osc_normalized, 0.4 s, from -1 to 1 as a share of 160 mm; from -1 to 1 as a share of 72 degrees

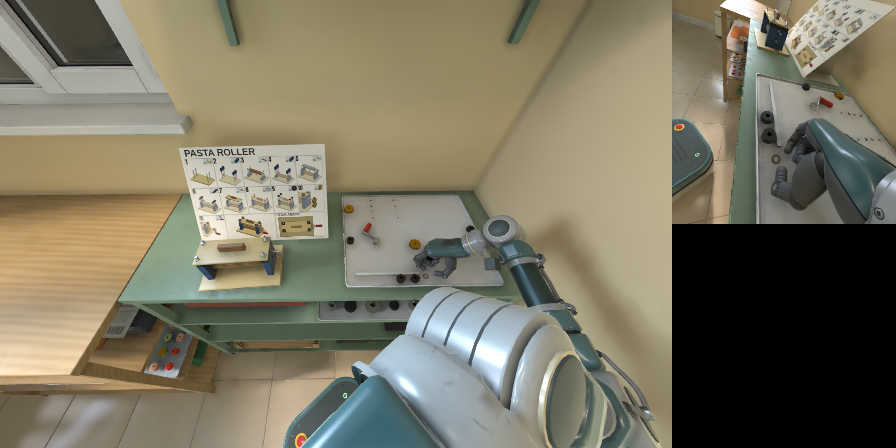R 181 -464 14, -9 23 -97, 92 40 0, 10, tips 17 29 107, 18 65 108, 7 43 74, -10 40 66, -21 39 60. Base. Head -39 50. Camera 109 -54 618, 50 -40 -77, -63 -78 0

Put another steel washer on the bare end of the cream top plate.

[0.015, 0.046, -0.039, 0.001, 0.000, -0.073, 0.79, 0.000, 0.000, 0.000, 0.000, 0.000, 0.000, 0.000, 0.000, 0.000, 0.000, 0.000, 0.000, 0.000, 0.000, 0.000, 0.000, 0.000, 0.000, 0.000, 0.000]
